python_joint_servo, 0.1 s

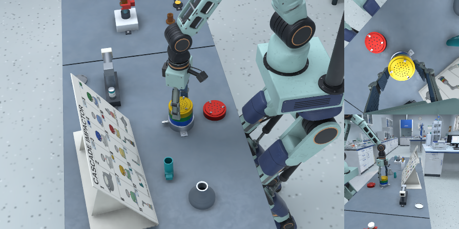R joints -16 18 -4 125 2 37 36, 401 78 890, 0 0 -100, 43 90 0, 79. Torso joints 321. Base. Camera 552 1170 2068, -7 -66 -74, -99 15 -3
arm.servo_j([-0.272, 0.310, -0.070, 2.188, 0.031, 0.647, 0.628])
arm.gripper.move(0.079)
torso.move(0.321)
base.move(0.000, 0.000, 0.000)

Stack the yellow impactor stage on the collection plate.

arm.servo_j([-0.272, 0.314, -0.070, 2.188, 0.031, 0.642, 0.628])
arm.gripper.move(0.093)
